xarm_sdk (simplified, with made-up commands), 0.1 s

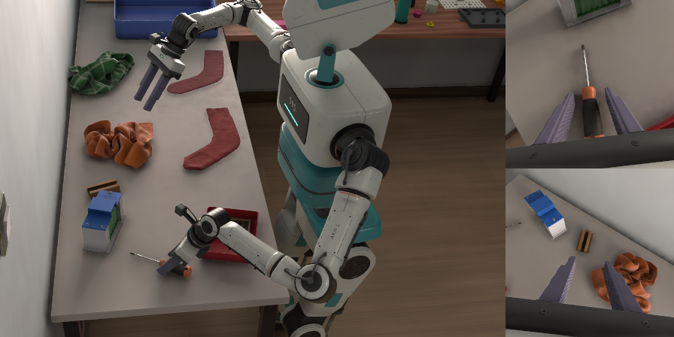R 482 -337 277, 52 16 -84, 29 -96 0, 50. L 498 82 23, 41 -34 -84, -64 -77 0, 54. Base. Camera 732 1296 1403, -27 -72 -64, -95 30 7
right.set_servo_cartesian([482.3, -337.2, 277.3, 179.9, -33.1, 17.1])
right.set_gripper_position(330)
left.set_servo_cartesian([497.7, 82.4, 22.9, 179.9, -32.3, -40.0])
left.set_gripper_position(358)
base.move(0.0, 0.0, 0.0)

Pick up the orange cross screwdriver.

right.set_servo_cartesian([482.3, -337.3, 277.2, 179.9, -33.1, 17.1])
left.set_servo_cartesian([498.6, 82.0, 21.8, 180.0, -32.4, -40.0])
base.move(0.1, 0.0, 0.0)
